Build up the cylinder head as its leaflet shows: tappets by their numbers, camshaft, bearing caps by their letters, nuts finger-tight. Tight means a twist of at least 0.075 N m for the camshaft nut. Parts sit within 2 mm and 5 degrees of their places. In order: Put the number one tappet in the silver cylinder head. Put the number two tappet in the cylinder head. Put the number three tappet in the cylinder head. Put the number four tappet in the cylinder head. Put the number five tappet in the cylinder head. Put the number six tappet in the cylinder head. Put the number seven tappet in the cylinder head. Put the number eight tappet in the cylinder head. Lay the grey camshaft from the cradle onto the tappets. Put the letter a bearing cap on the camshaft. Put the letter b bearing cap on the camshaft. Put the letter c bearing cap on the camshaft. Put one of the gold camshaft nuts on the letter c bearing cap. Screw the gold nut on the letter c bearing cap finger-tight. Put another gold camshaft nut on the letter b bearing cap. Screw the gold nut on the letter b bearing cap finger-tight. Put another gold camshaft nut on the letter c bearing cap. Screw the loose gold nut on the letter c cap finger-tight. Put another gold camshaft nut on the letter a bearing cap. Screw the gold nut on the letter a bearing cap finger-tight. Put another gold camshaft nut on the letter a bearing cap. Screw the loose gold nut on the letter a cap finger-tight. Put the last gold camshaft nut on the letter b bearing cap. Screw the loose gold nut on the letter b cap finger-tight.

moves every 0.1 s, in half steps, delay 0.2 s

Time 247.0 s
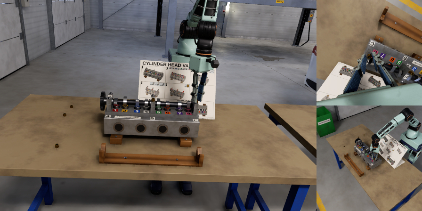C523 R548591505500600500442500419023e559475579

R500500500501382497500
R499500498500382500500
R500500500500386500500
R502500499500384500500
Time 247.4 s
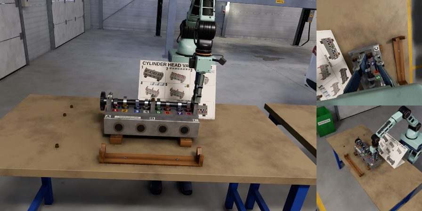C523 R547591505500600500524500403023e551475579

R500500500500382500500
R500500500500380500500
R500500500500384500500
R500500500502386499500
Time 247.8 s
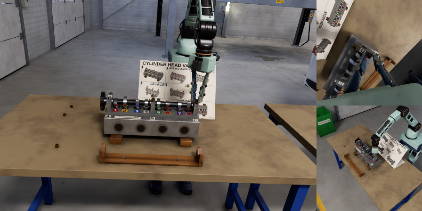C523 R547591505500600499590500457023e544474580

R501500502502386499500
R500500500500384500500
R500500500500384500500
R500500500500384500500
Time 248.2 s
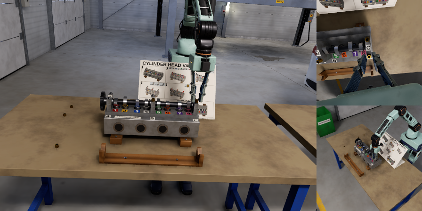C523 R547591505500600500592500540023e537476579

R500502500500384500500
R501502502500382500500e458512499
R500500500500382500500
R498500501502382499500
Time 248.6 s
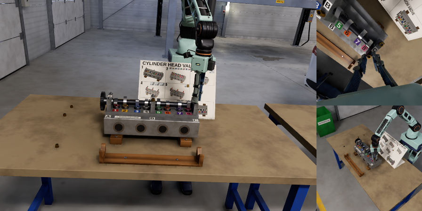C523 R547591505500600500528501596023e529478579

R500500500502392499485
R500500500500432500500
R500500500
hold
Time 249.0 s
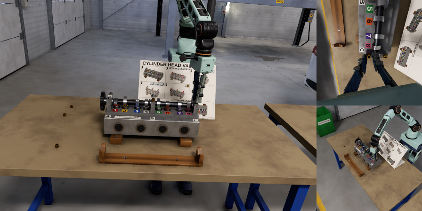C523 R547591505500600500457500590014e523480579

hold
hold
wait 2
R501500502500548500500
R501500502500596500500
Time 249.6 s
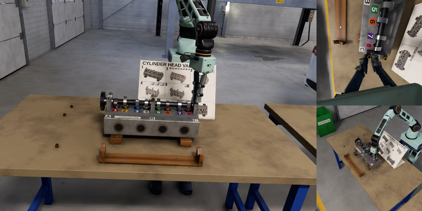C523 R547591505500600500456500590012e523480579

R500500500500616500500
R500500500500618500500
R500500500500618500500
R502500499500616500500
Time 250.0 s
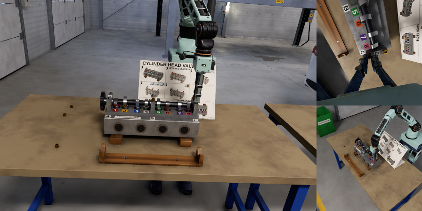C523 R547591505500600500522500598012e530477579

R502500499500618500500
R502500499500618500500
R500500500500618500500e529494500
R500500500500616500500
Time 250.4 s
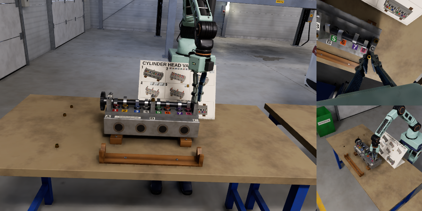C523 R547591505501600500593500536012e538475579

R500500500500616500500
R500500500500618500500
R500500500500616500500
R500500500501614502500
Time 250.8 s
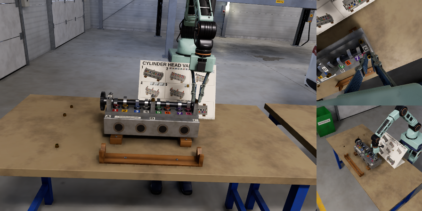C523 R547591505501600500592499461012e544474579

R500500500501618502500
R500500500500618500500
R500500500500616500500
R500500500501616502500
